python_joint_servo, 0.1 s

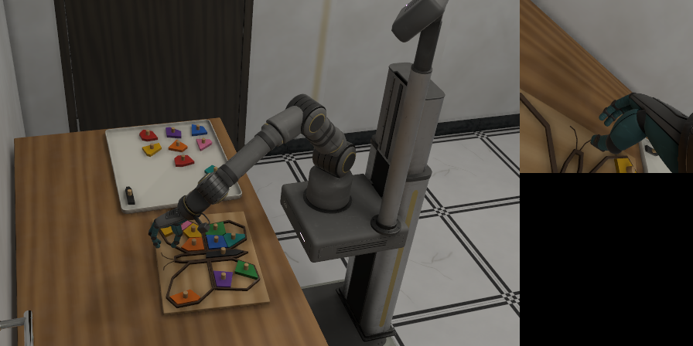R joints -32 32 -9 85 -37 40 69, 586 170 879, 5 -3 -100, 94 -33 5, 26, tips 13 20 104, 20 59 106, 5 59 106. Torso joints 446. Base. Camera 808 1453 2053, -27 -76 -59, -95 29 6
arm.servo_j([-0.563, 0.559, -0.157, 1.485, -0.654, 0.696, 1.206])
arm.gripper.move(0.026)
arm.move_thumb(0.013, 0.020, 0.104)
arm.move_index(0.020, 0.059, 0.106)
arm.move_middle(0.005, 0.059, 0.106)
torso.move(0.446)
base.move(0.000, 0.000, 0.000)

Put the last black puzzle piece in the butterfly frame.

arm.servo_j([-0.300, 0.481, -0.088, 1.596, -0.547, 0.510, 0.877])
arm.move_thumb(0.013, 0.021, 0.104)
arm.move_middle(0.005, 0.058, 0.106)
